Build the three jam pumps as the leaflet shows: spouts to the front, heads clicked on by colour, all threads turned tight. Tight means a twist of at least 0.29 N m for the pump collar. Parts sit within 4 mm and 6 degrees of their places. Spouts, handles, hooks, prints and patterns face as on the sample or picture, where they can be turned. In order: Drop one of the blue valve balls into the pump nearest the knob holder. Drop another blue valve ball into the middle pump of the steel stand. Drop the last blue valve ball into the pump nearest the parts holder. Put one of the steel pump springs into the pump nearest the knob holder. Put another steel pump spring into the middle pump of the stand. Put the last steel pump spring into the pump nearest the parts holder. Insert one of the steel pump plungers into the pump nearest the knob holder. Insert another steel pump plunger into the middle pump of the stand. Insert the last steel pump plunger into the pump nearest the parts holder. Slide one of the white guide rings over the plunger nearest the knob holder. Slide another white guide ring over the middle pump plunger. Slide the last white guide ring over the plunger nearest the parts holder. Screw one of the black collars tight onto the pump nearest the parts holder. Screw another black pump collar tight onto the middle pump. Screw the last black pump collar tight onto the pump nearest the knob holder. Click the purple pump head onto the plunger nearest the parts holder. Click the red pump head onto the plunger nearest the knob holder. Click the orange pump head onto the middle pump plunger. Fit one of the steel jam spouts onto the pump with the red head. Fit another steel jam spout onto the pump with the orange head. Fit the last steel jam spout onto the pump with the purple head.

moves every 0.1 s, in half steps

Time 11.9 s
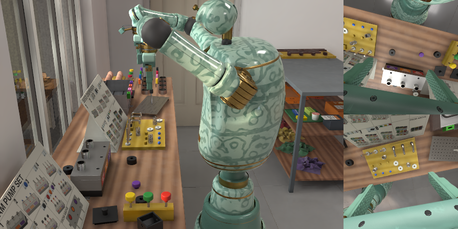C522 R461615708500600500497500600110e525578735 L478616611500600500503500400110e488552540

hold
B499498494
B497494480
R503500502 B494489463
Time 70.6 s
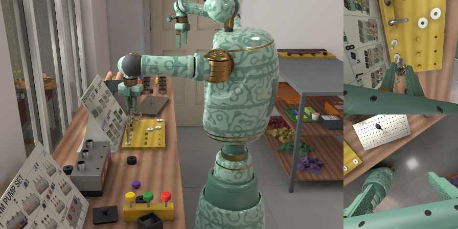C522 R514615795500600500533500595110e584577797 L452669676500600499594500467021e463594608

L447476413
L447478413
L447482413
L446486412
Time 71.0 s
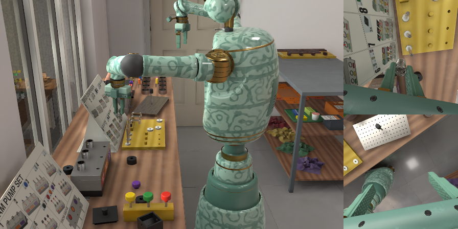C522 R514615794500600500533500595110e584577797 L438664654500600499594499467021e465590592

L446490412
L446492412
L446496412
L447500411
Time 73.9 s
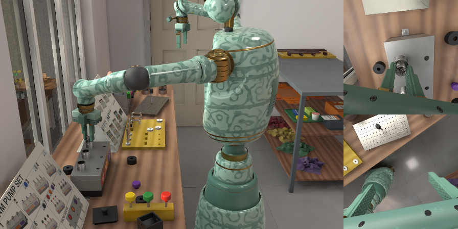C522 R514615794500600500533500595110e584577797 L413678613501600499594499467021e469598576

hold
L500498500
hold
L500498500500500500515
hold
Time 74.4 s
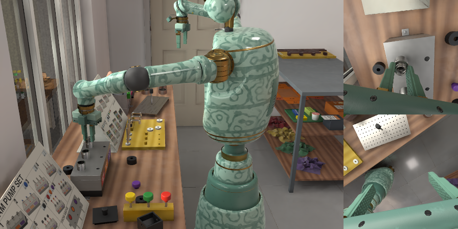C522 R514615794500600500533500595110e584577797 L413678613501600499594499467036e469598576

hold
hold
L502498501
L503488502
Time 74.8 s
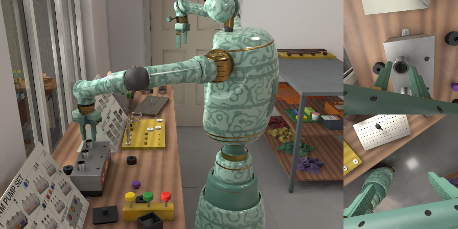C522 R514615794500600500533500595110e584577797 L413678613501600499594499467036e469598576

L507476508500500500495
L522472524
L538476546
L552482564
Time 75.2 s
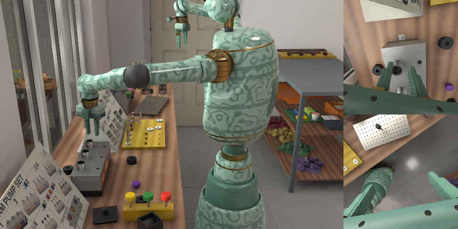C522 R514615794500600500533500595110e584577797 L418673619500600499594499467031e470595575

L563490577
L566498579
L568504580
L568508580
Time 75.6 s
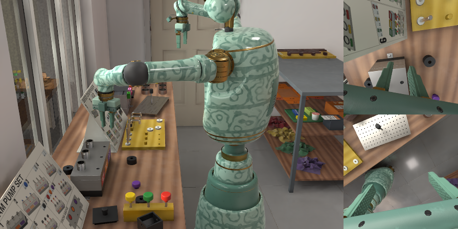C522 R514615794500600500533500595110e584577797 L432672636500600499594499467031e468594579

L563512579
L561520575
L556524569
L540524547
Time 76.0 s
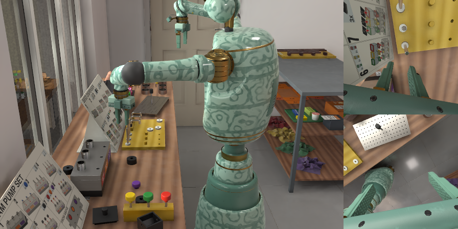C522 R514615795500600500533500595110e584577797 L445676653500600499594499467031e465597589

L521522526
L510514510
hold
hold
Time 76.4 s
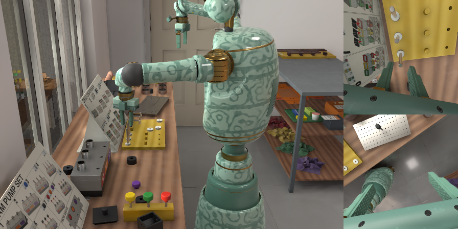C522 R514615794500600500533500595110e584577797 L448679657500600499594499467031e464599592

hold
hold
hold
L500500497
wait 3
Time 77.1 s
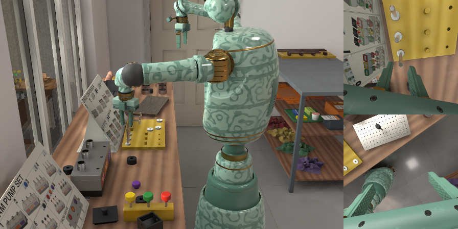C522 R514615794500600500533500595110e584577797 L448679656501600499594499467031e464599591

L500510500
L500522500
L501532498
L498536499502500501500
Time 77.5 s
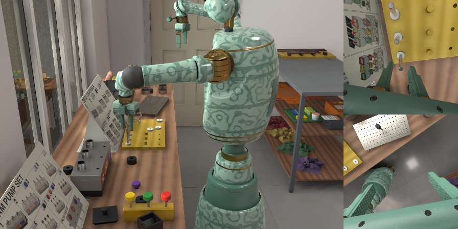C522 R514615795500600500533500595110e584577797 L448684656501600499594499467031e464602592

L500534500
L501526498
L501514498
hold
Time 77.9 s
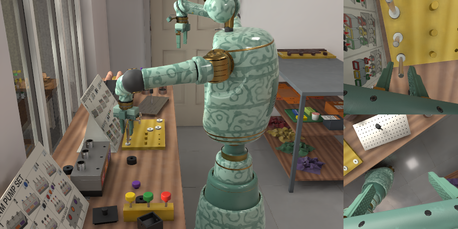C522 R514615794500600500533500595110e584577797 L448690656500600499594499467031e465605593

hold
L500498500500500500469
hold
hold
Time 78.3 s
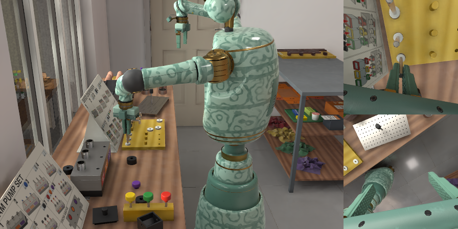C522 R514615794500600500533500595110e584577797 L448690656500600499594499467008e465605593

hold
L503500500
hold
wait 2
L500482500
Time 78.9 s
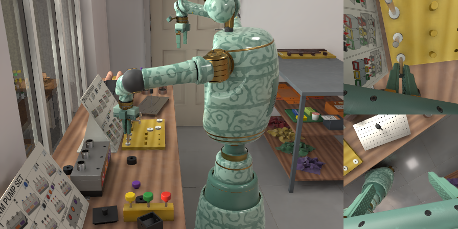C522 R514615794500600500533500595110e584577797 L448690656500600500594500467008e465605593

L500462497
L497434490
L496412482500498500500
L487406463500496500500
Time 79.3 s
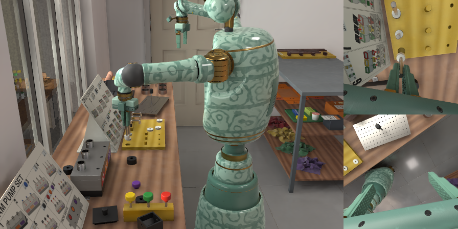C522 R514615795500600500533500595110e584577797 L447676654500600500594500467008e465597588

L480414443498496499500
L475428427
L470442413498496499500
L466456405
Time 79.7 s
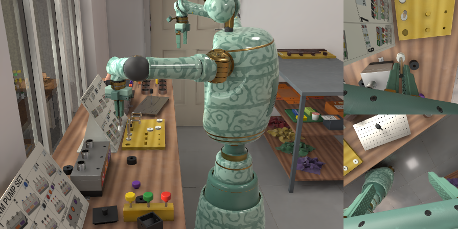C522 R514615795500600500533500595110e584577797 L441660639500600500595500470008e470589575

L464466401500496500500
L462476400500496500500
L462482400
L462488400497496500500
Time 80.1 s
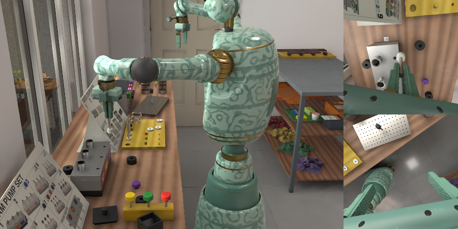C522 R514615794500600500533500595110e584577797 L433654617501600500596499472008e478587562

L461492399
L462496397500496500500
L462500397500496500500
L462502397
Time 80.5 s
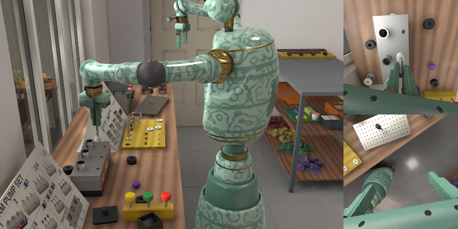C522 R514615794500600500533500595110e584577797 L425654595501600500597499475008e483588555

L462502400499498502500
L463504403499496502500
L466504408497496500500
L474502428
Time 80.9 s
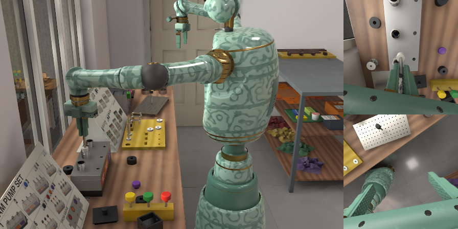C522 R514615794500600500533500595110e584577797 L417654573501600500597499477008e485590553

L483500455
L492500481499498502500
hold
L500498500500500500500
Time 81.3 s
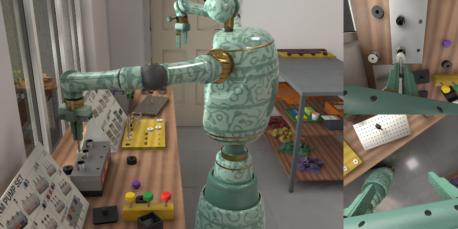C522 R514615794500600500533500595110e584577797 L414655567501600499598499478008e484590554

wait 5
L502500501
hold
hold
hold
L500514500
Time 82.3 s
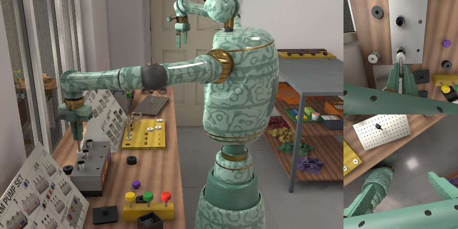C522 R514615794500600500533500595110e584577797 L414655567501600499598499478008e484590554

L500528500e498502503
L500530500
L501528498
L503534500
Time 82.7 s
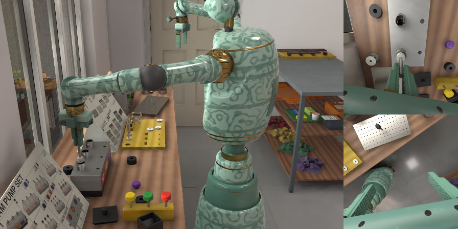C522 R514615794500600500533500595110e584577797 L414661567501600499598499478008e483591554

L502538501
L500540500
L500536500
L500522500
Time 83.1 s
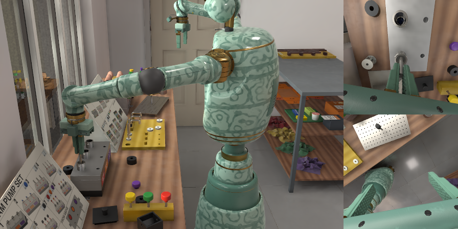C522 R514615794500600500533500595110e584577797 L414668567501600499598499478008e482595555

hold
hold
hold
L500504500500500500523
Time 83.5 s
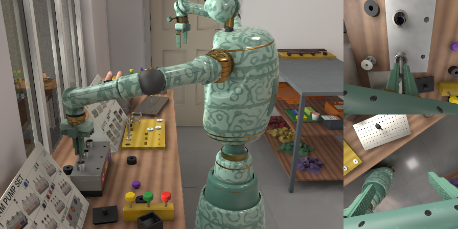C522 R514615794500600500533500595110e584577797 L414670567501600499598499478008e482595555

hold
L500502500
hold
L503494500
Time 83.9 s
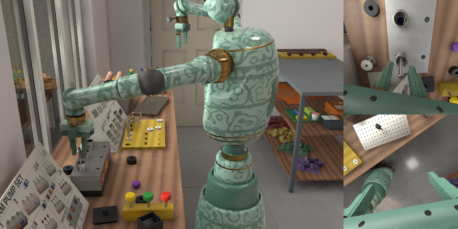C522 R514615794500600500533500594110e584577797 L414670567501600499598499478031e482595555

L501482498
L502470501
L503462510
L507462520
